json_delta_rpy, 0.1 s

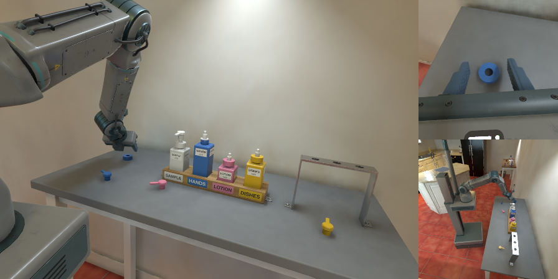R 750 55 52, 78 6 -63, 8 -100 0, 58. Base. Camera -173 -338 367, 96 7 -26, 9 -99 8

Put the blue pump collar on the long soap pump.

{"arm": {"position": {"x": 0.5, "y": 0.6, "z": -2.3}}}
